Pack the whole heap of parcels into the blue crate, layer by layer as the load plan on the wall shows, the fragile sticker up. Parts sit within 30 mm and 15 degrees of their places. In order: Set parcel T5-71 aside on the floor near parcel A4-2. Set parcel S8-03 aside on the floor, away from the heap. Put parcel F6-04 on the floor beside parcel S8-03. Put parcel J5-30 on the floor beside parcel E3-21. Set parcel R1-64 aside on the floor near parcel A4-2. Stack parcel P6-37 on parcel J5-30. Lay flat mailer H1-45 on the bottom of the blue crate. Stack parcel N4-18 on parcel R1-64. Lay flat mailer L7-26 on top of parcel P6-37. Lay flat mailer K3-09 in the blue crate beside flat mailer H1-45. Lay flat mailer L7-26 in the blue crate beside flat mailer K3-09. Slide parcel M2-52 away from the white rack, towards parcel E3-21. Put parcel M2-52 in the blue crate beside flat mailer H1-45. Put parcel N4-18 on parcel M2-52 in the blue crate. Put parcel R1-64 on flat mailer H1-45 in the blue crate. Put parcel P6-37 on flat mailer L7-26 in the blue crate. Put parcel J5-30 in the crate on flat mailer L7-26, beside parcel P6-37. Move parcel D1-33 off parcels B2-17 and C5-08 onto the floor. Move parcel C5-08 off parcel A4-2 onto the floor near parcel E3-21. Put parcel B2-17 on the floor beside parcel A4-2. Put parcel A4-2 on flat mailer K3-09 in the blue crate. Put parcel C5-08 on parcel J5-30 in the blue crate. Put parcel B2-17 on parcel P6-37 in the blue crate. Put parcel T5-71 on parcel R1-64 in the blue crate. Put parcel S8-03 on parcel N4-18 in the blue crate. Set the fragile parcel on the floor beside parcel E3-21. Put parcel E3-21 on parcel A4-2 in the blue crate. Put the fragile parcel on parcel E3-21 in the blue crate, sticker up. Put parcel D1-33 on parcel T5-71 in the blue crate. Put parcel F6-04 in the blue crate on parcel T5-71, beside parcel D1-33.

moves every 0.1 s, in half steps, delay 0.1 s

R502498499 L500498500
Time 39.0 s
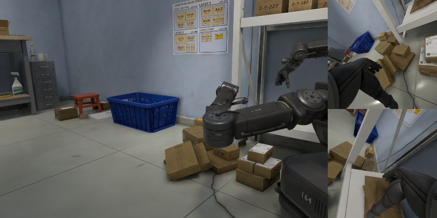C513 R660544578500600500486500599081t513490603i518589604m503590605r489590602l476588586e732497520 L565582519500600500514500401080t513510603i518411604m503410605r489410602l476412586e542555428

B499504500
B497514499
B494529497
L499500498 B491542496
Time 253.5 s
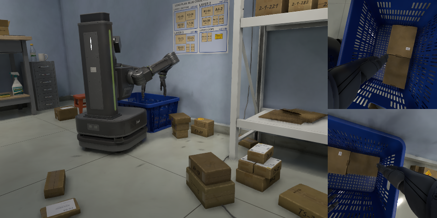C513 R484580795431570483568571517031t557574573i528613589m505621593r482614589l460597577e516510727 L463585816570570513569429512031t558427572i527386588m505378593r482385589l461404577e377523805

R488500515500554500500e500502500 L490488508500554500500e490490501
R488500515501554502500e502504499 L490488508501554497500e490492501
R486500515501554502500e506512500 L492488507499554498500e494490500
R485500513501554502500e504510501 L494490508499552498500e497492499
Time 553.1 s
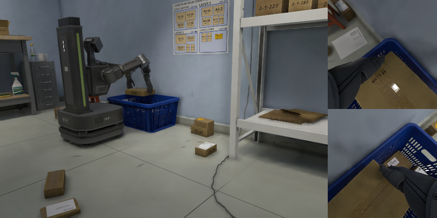C513 R454580850453569554565569468019t550578570i526607593m504613600r482606595l461591582e455512760 L423581876562569463543430443018t550421571i527393593m505387600r483393595l462409582e332521859

R492600515e504574524 L513600515i499508504m500508505r500506503l501506504
R492608509e508582516 L509608501m500509505r501506503
R492600507r501493504e506580513 L507600496m500508504
R491586505e504574513 L506586492m500506503
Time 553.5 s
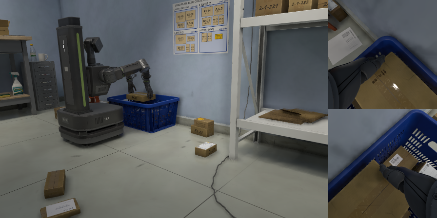C513 R454595853455569556563569465019t550578570i526607593m504613600r482607595l461591582e455522764 L424595880561569461540431440016t550421571i527395594m505389601r483395596l462410583e337530859

R491570505i499495503e503564508 L508570491i500505503m500505503r500503502l501504502
R491560505e500556506 L508558491i500504503m500504502l501503501
R491550505 L508548491i500503502m500504502r500502501
R491540505i500496503 L508538491m500504502l501503502
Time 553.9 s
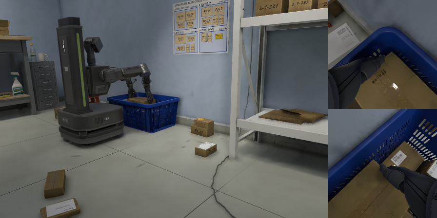C513 R454607853455569557563569465019t550578570i525607593m504613600r482606596l461590582e456531765 L424607880561569461540431440017t550421571i527394594m505388600r483394595l463410582e338536859

Rr501494503 L506526492
hold
R493504504 Li499505503
R493500504
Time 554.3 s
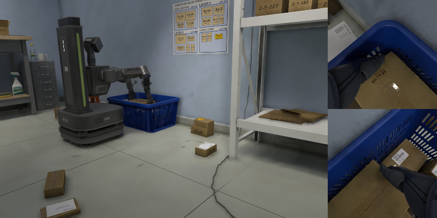C513 R454611853455569557563569465019t550578570i525607594m504612600r482606595l461590582e455535766 L424611880561569461540431440018t550421571i527393593m505387599r483393595l463409582e339538859

Lm500505503
Rm500496502 L508498491497500497500
Ri500497502
Rl501496502 Ll500504502
R491498505503502503500r500495503
R493498504t501500501i500498501m500498501r501497502l501498502 L504498494t502501500i500504502m500503502r500502502l500503502
R494498502t506497502i501501499m501502499r501501499l501501500 Lt505504501i500499500m500499499r500499499l499500500
R498498501t506497502i502504497m501506496r500505496l500503498 L501498497t507505502i500496498m499494496r499495497l499497498
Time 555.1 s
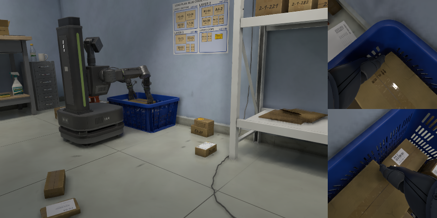C513 R454611853456569557563569465019t550578570i526607593m504612600r482606595l461591582e455535766 L424611880561569461540431440018t550421571i527393593m505387599r483393595l462409582e340539859

R501498497i501502498m501504497r500504497 L500498500t506504502i500498499m499496497r499497498l499498499
R504500494t503498501i501505496m500507494r500507495l499504496 L497498503i501495496m500493495r499494495l499496496
R506498492t502498501m500505496r500505497l499504497 L493496504l499497497
R506490494i501503498m500503498r500503498l499502498 L495488504i500497497r500497497l499498498
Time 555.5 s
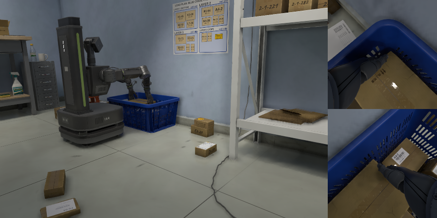C513 R454611853455568558562570466027t556575572i527611590m505618595r482612591l461594579e456535766 L424611880561568460539430441028t557426573i527389591m505382596r482389592l461406579e339539859

R503476495 L496478501
R501454497r500499500l500499501 L498456501
R499434498 L499434498
R500414500 L499412498
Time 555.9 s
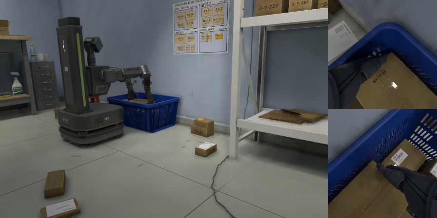C513 R455608852455568558562570466031t557574573i528614588m505621593r482615589l460596577e457534764 L424608881562568460539429441031t558426573i527386588m505378593r482386589l460403577e338538859

R500404500 L499404498
R501406497 L501406497
R502418493500498500500 L501416491e495456497
R508440480500492500500 L507440470500494500500
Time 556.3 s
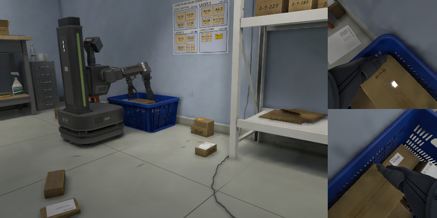C513 R455595852455568558562570466031t558574573i528614588m505621593r482614589l460596578e458526762 L424595881562568460539429441031t558426573i527386588m505378593r482386589l460404577e336531860

R518462465500486500500 L513462443500488500500
R531476441500480500500 L522478408500480500500
R540482423500474500500 L531482380500476500500
R544484411500472500500e543490416 L538484361500472500500
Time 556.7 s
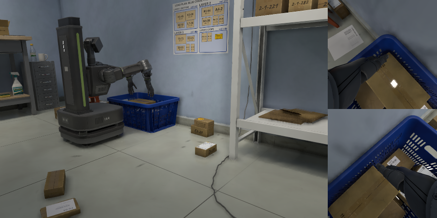C513 R457588847452568556564570469031t558574573i528614588m505621593r482614589l460596578e461522757 L425588874564568463542429443031t558426573i527386588m505378593r482386589l460404577e335525859

R545486407500468500500e540492413 L539484352500470500500
R543486403500468500500 L540486349500468500500
R543484403500468500500 L542484349500468500500
R541486402500468500500 L545484350498468501500e583460453
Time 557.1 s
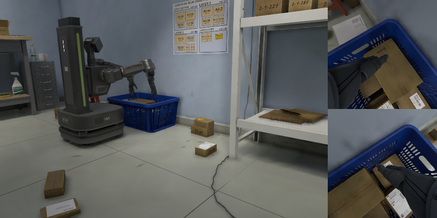C513 R464585833444568548568570480031t558574573i528614588m505621593r482614589l460596578e467521743 L432585853569568474550430450031t558426573i527386588m505378593r482386589l460404577e341519856

R541484402500468500500 L545484350498468501500
R538484401500468500500 L545484352497468499500
R536484401498468501500 L545486352500470500500
R535484404498468501500 L547486358499470498500
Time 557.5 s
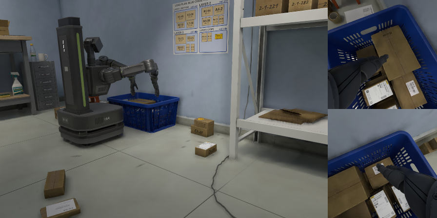C513 R470583818437568538571570491031t558574573i528614588m505621593r482614589l460596578e471521729 L439583830572568486558430460031t558426573i527386588m505378593r482386589l460404577e355513848

R533486409498470501500 L545486365500472500500
R525488424500474500500 L537488390500476500500
R519490443500482500500 L528490419500482500500
R509494465500488500500 L516494453
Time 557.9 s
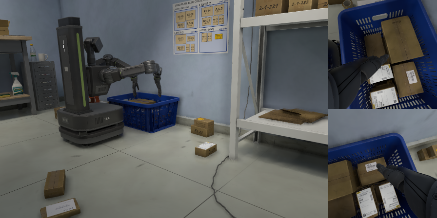C513 R475581803432568527571570502031t558574573i528614588m505621593r482614589l460596578e473523717 L446581810573568497564430469031t558426573i527386588m505378593r482386589l460404577e369510836

Le515508489
R500498494
hold
hold
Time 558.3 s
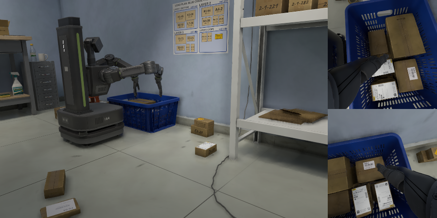C513 R476581799431568524571570506031t558574573i528614588m505621593r482614589l460596578e473524713 L448580804573568501565430472031t558426573i527386588m505378593r482386589l460404577e373510832

hold
B499499499
B495497495
B489493488
